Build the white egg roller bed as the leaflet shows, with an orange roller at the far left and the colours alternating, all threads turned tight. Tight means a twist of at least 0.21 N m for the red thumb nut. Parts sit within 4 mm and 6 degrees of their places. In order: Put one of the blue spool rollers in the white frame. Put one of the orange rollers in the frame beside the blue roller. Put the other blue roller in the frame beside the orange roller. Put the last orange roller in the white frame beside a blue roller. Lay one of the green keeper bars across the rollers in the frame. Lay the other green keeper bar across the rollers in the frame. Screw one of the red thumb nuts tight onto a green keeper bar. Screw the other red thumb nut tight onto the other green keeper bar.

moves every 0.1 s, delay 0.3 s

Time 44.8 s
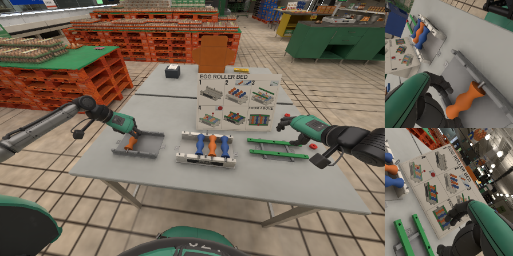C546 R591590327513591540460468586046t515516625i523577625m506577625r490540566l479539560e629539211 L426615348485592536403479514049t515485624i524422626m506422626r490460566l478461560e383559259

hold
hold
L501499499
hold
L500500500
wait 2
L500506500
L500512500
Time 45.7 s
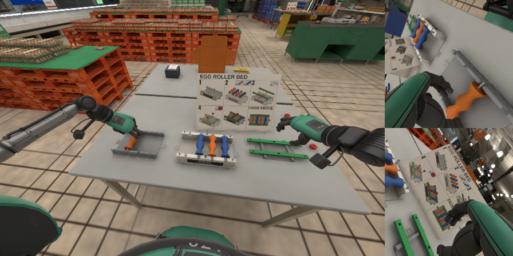C546 R591590327513591540460468586046t515516625i523577625m506577625r490540566l479539560e629539211 L426615348485592536403479514049t515485624i524422626m506422626r490460566l478461560e383559259

L500515500
L500515500
L500515500
L500513500
L500511499
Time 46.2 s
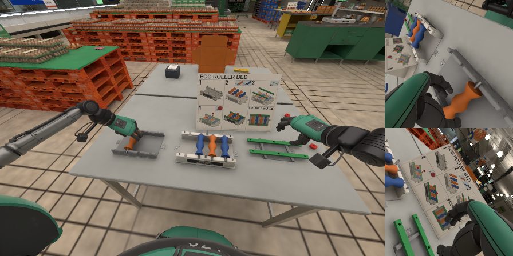C546 R591590327513591540460468586046t515516625i523577625m506577625r490540566l479539560e629539211 L426620348485592536403479514049t515485624i524422626m506422626r490460566l478461560e384561259

L500508499
L500504500
Le499497502
hold
hold
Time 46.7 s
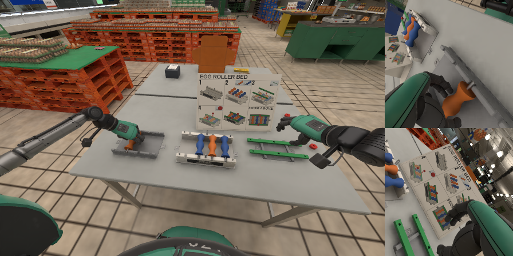C546 R591590327513591540460468586046t515516625i523577625m506577625r490540566l479539560e629539211 L426626348485592536403479514049t515485624i524422626m506422626r490460566l478461560e385563259

Lt500497500i500503500m501504500
L500499500t500495500i500505500m501506500
Lt500495500i500505500m500506500
Lt500495500i500506500m500506500
Lt500496500i500506500m500506500
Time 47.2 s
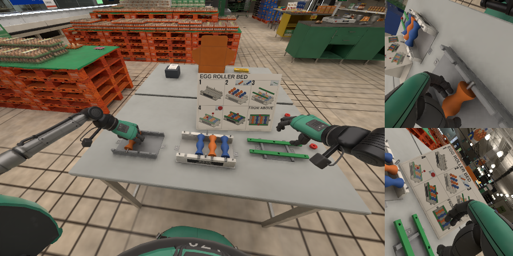C546 R591590327513591540460468586046t515516625i523577625m506577625r490540566l479539560e629540211 L426626348485592536403479514045t515484624i524423626m506424626r490460566l478461560e385562260

Lt500496500i500506500m500506500
Lt500499500i500501500m500502499
Lt501491498i499504498m500505497r500500499l500499499
Lt501482496i499508498m499509496r500500497l501500497
Lt502478494i499511497m499511496l501499497
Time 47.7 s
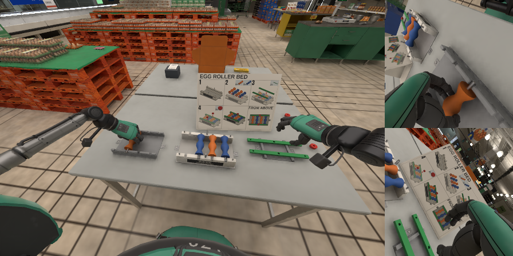C546 R591590327513591540460468586046t515516625i523577625m506577625r490540566l479539560e629540211 L426626348485592536403479514034t515479625i524430626m507431627r490460566l478461560e385562260

Lr500500497
Lt502479494i498511497m500512496r500500497l501500498
Lr500500497l500500498
L500497500r500500497l500500498
L500484500
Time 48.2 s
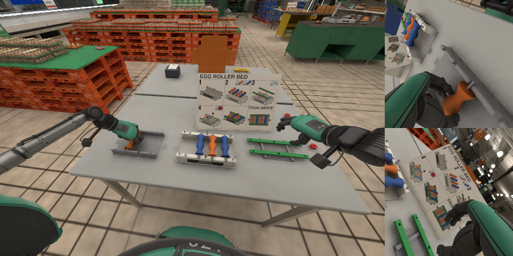C546 R591590327513591540460468586046t515516625i523577625m506577625r490540566l479539560e629540211 L426626348485592536403479514031t515477624i524431625m506431625r490460563l479460556e385562260

L501470499499500499500r500499497l500499498
L509461498499500495500
L520460497499500492500
L532470496498500491500t501479494r500499498l500499498
L543481495498500491500
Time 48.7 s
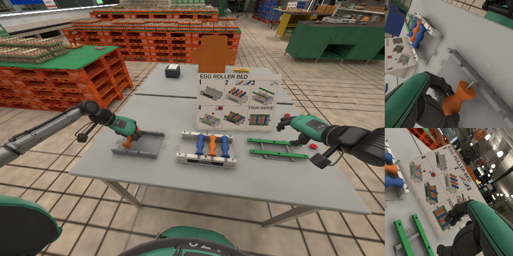C546 R591590327513591540460468586046t515516625i523577625m506577625r490540566l479539560e629540211 L427617348486593535403480514031t516477624i524431625m506431625r490460558l479460553e384560259

L549491494499500492500
L550497493499500492500r499498499
L550499493499500492500
L551499493499500492500
L550499493499500492500
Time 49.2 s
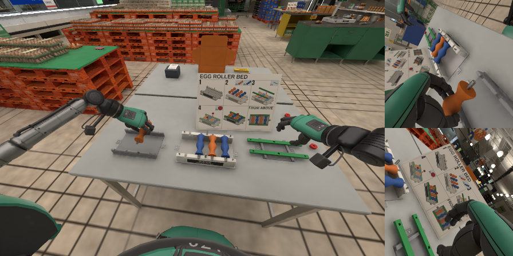C546 R591590327513591540460468586046t515516625i523577625m506577625r490540566l479539560e629540211 L448606345501594533401496514031t515477624i524431625m506431625r490458556l478458551e386561262

L550500493499500492500
L550502493500500493500
L549504493500500493500
L544511494499500492500
L536518495499500491500
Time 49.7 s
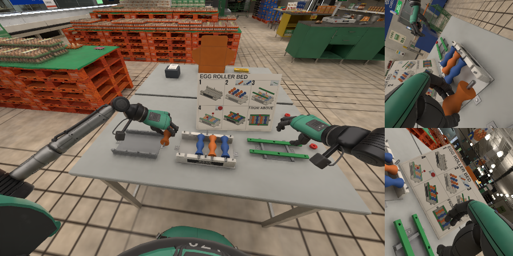C546 R591590327513591540460468586046t515516625i523577625m506577625r490540566l479539560e629540211 L476606341514594531402511514031t515477624i524431625m506431625r490457556l478458551e394571267

L522522497500500493500e510513496
L508522498500500495500e504508494
L501514499
hold
hold
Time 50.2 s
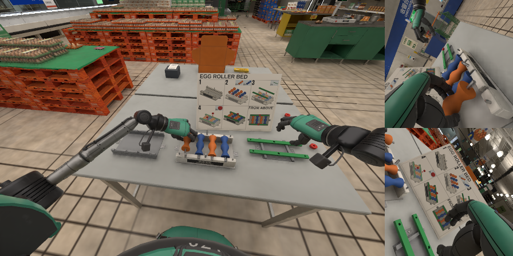C546 R591590327513591540460468586046t515516625i523577625m506577625r490540566l479539560e629540211 L496614339527592530404524513031t515477624i524431625m506431625r490457556l478458551e404580269

Lt500479494
hold
L499502500501500500500
L499505500501501500500
L499506500
L500507500
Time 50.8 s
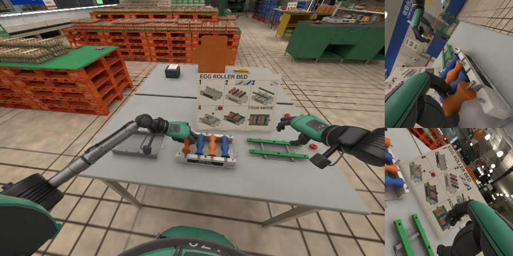C546 R591590327513591540460468586046t515516625i523577625m506577625r490540566l479539560e629540211 L496617338528591530404525514031t515477624i524431625m506431625r490457556l478458551e405582268

L500507500
L500506500
L500504500
L500503500
L500502500
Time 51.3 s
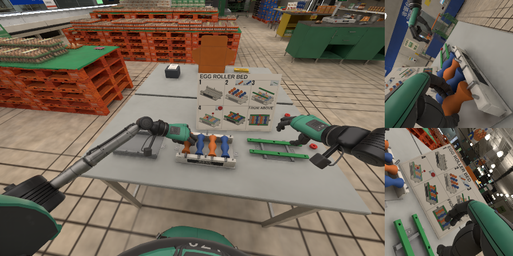C546 R591590327513591540460468586046t515516625i523577625m506577625r490540566l479539560e629540211 L496621339528591530404525515031t514477624i524431625m506431625r490457556l478458551e405583267

hold
hold
hold
R506507508t500506500i500496500m500495500 Lt500489498i499506499m500506499
R513515518499501500500 Lt500499500i500501500m500501500
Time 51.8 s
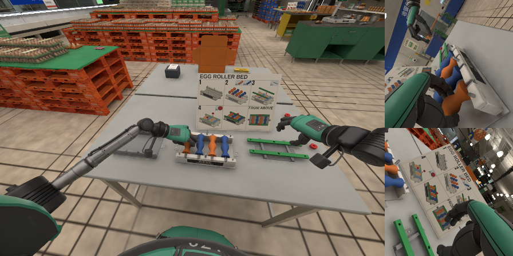C546 R591590327513591540460468586046t515516625i523577625m506577625r490540566l479539560e629540211 L496622339528591530404525514031t515477624i524431625m506431625r490457556l478458551e406583267

R518521525496507502500i500496500m500495500 L500499500t500501500i500499500m500499500
R519524528494513505500t501504499i500499500m500498499l500500499 Lt500501500i500498500m500498500
R517525528493515507500t501510498i500496500m500496499r500500498l500500498 Lt500501500i500498500
R515525525493516508500t500501500i501500500m500499500r499500500l501500500e491487543 L500496500500499500500t500502500i500497500m500497500
R513524519494517508500t500497501i500499501m500501501r500500501l500500501e489490538 L500484500500498499500t500507500i500494500m500493500r500502504l500501503
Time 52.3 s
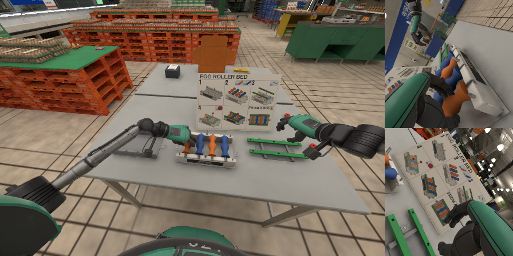C546 R597597335513593536467470590035t515522625i523573625m506572625r490540566l479539560e630530221 L496622339528591530404525515035t515480624i524430625m506430626r490457556l478458551e406583267

R511522514495517508500i500501500r500500501l500500501e488491533 L498471500500495499500t500505500i500494500m500493499r500501504
R508519509495516508500e489495527 L491464500499486499500t500503500r500502507l501502506
R505517506496514507500t500499500e491498520 L483463501498477499500
R502516502498509505500e493500515 L471466502499474498500r500500503l500500503
R501515500499504502500e496503509 L461472504499474498500r500500502l500500502
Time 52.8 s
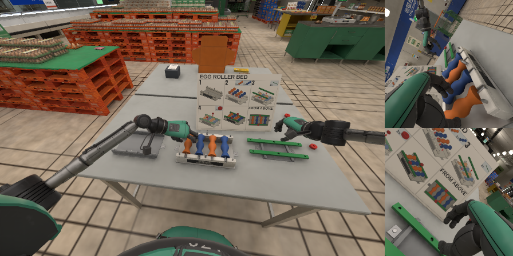C546 R603610346506598521500479598033t515523625i524572625m506571625r490540566l479539560e624522244 L495614339527591532404526508048t515485624i524423625m506422625r490458559l478459554e404581267

R500508500500502501500i500499500e498502504 L454478506499475498500r500500502
R500502500500501500500e499501502 L450484507499477498500
L449488507499477498500r500500502l501500501
L449489506499477498500e481477475
L452490506499477498500
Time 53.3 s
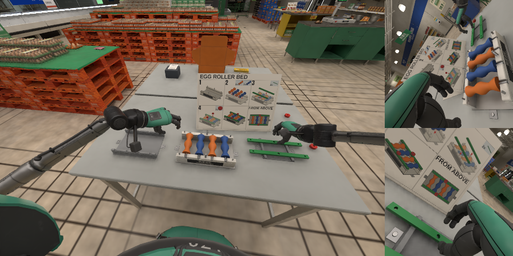C546 R604617347502598517513483598034t515523625i524571625m506571626r490540566l479539560e621522251 L475598342513591540412528463049t515485624i524422625m506421625r490459565l478461559e389571258

L456491506500479498500
L463492505500485499500
R500500500 L472495504500492500500
L484497502500496500500
hold
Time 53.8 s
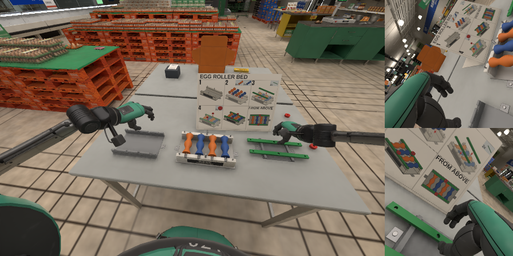C546 R604617347502599517513483598034t515523625i524571625m506571626r490540566l479539560e621522251 L449592345500591541435532431049t515485624i524422625m506421625r490459566l479461560e380560245

hold
hold
R500504501t500502499m500499499
R500508502500500501500t500509499i500497500m500496499r500500499l500500499e498504505
R500509503501501501500t500502500i500499500m500499500r500500499l501500500e496505506
R499510502t500508498i500496499m500496499r500500499l500500499e497504506
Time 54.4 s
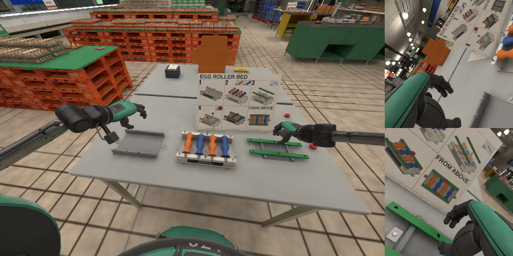C546 R604617347502599517513483598034t515523625i524571625m506571626r490540566l479539560e621522251 L443591346498591541438532428049t515485624i524422625m506421625r490459566l479461560e379560241

R499510501t500497500i500499500m500500501r500500501l500500501e495501509 L500500500
R500511500e493497511
R500510500i500501501e493496510
R501508500t500498501e494498509
hold
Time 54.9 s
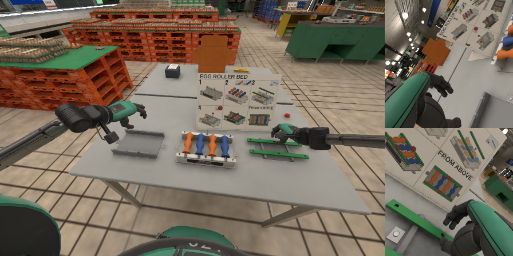C546 R604622348502598518514482597023t515530623i524568625m506568625r490540565l478539559e619524255 L443591346498591541438532428049t515485624i524422625m506421625r490459566l479461560e379560241

hold
hold
R500500499
hold
hold
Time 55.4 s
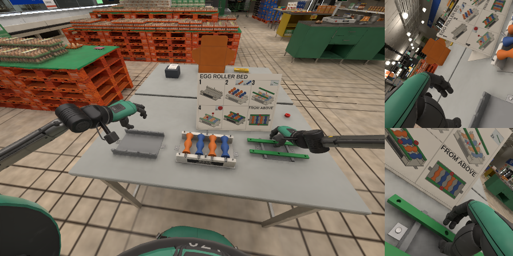C546 R604626348502598518514482597029t515525625i524569626m506569626r490540566l478539560e617523259 L443591346498591541438532428049t515485624i524422625m506421625r490459566l479461560e379560241

R500500500
R500501500
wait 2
R500499500t500504500i500496500m500496500
R500499500500499501500t500506500i500494500m500494500
Ri500494500m500494500
R500500500500500500500t500505500i500494500m500494500
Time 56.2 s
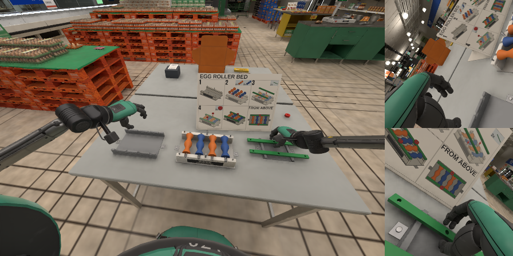C546 R604626348502598518514482597029t515525625i524569626m506569626r490540566l478539560e617523259 L443591346498591541438532428049t515485624i524422625m506421625r490459566l479461560e379560241

Rt500505500i500494500m500494500
Rt500500499i500498500m500496500
Rt500507498i499496499m500497498r500500499l501500499
Rt501514495i499494497m500495496r500500497l501500497
Rt502520494i499492497m500493496
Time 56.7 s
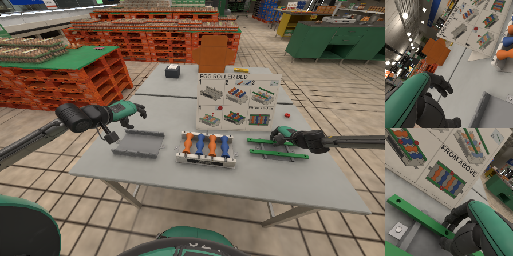C546 R604626348501598518514482597015t515531625i524561626m506561626r490540566l478539560e617523259 L443591346498591541438532428049t515485624i524422625m506421625r490459566l479461560e379560241

Rt502518494r500500497l501500497
Rr500500497l501500497
R500497500m499492497r500500497
R500486500i498491497r500500497l500500498e497486501 Le500499500
R500473499
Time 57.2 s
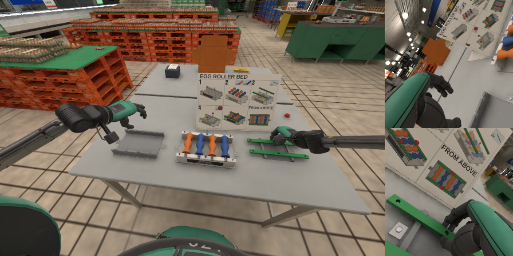C546 R604626348501598518514482597013t515532624i524560626m507560625r490540563l479539557e617523259 L443591346498591541438532428049t515485624i524422625m506421625r490459566l479461560e379560241

R500463497r500501497l500500498
R500459493
R500458485
R499462476r499501498l500501499
R499472466499501500500
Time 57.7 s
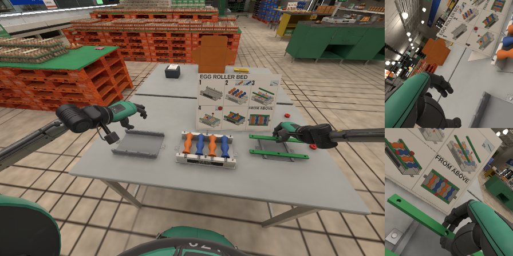C546 R604616348501598518513482597013t515532624i524560626m506560625r490540559l479539554e616515257 L443592346498591541438532428049t515485624i524422625m506421625r490459566l479461560e379560241

R498481459e504479465
R498490458r500502499l500501499e506487464
R497496462e506493467
R498499469e504497474
R498500477e502497481
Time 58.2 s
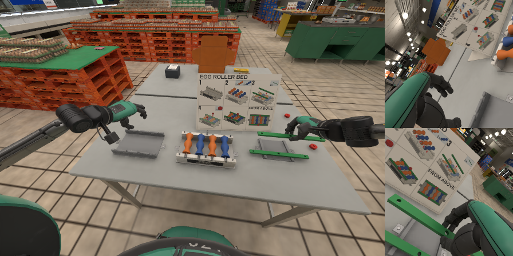C546 R603599333501598518514482597013t515532624i524560626m506560625r490541557l478540552e618499241 L443592346498591541438532428049t515485624i524422625m506421625r490459566l479461560e379560241

R499500487e501498490
Re500499498
hold
hold
hold
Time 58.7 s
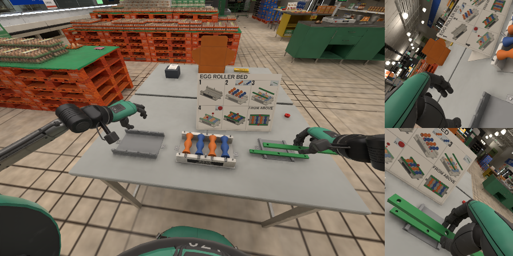C546 R602598318501598518514482597013t515532624i524560626m506560625r490543556l478541551e620497228 L443591346498591541438532428049t515485624i524422625m506421625r490459566l479461560e379560241

R502499500
R506497500500502500500
R512496501500506500500e502502494
R517496502501508500500e506509490
R517497502501509500500e509516487
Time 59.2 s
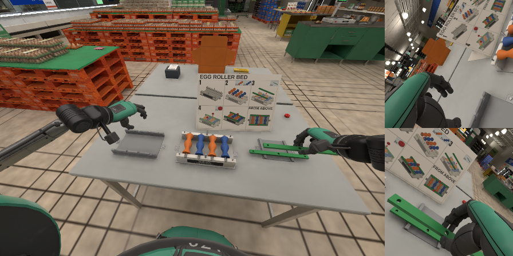C546 R603598318501598517514483597013t515532624i524560626m506560625r490543556l478541551e620497228 L443592346498591541438532428049t515485624i524422625m506421625r490459566l479461560e379560241

R514499501500509499500e513525483
R508502500500508499500e515534482
R503503501500506500500e514540483
R499504502500505500500e513545483
R496506503500504500500e509549489
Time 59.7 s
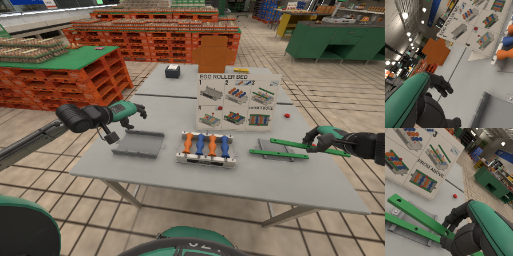C546 R611596319504598518528482594013t515532624i524560626m506560625r490543556l478541551e624503222 L443591346498591541438532428049t515485624i524422625m506421625r490459566l479461560e379560241

R491506505500503500500e506548493
R485507506500502500500e502545501
R478506509
R468507512500499499500
R459506514500497499500e495540523
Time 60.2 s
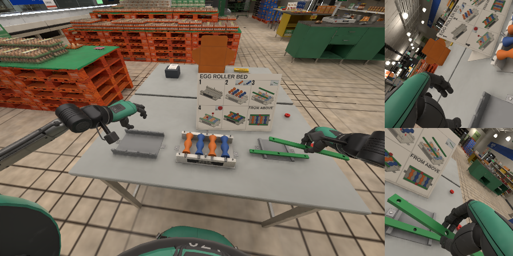C546 R610599320505598517536483592013t515532624i524560626m506560625r490543556l478541551e630528215 L443591346498591541438532428049t515485624i524422625m506421625r490459566l479461560e379559241

R451501516501493500500e492534528
R447497516501491500500e491528530
R448495513500490500500e490523529
R454492510500490500500e490516527
R462493507501491500500e492510521
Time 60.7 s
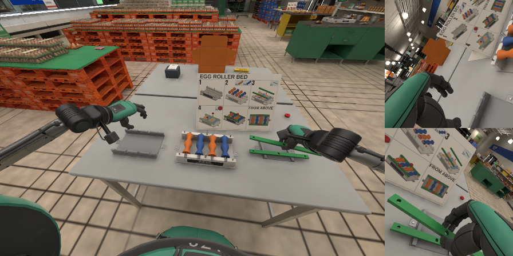C546 R591602327505598517532482593013t515532624i524560626m506560625r490543556l478541551e628549224 L443591346498591541438532428049t515485624i524422625m506421625r490459566l479461560e379559241

R473494504501493501500
R486496502500496501500
R495498500500498500500
hold
hold
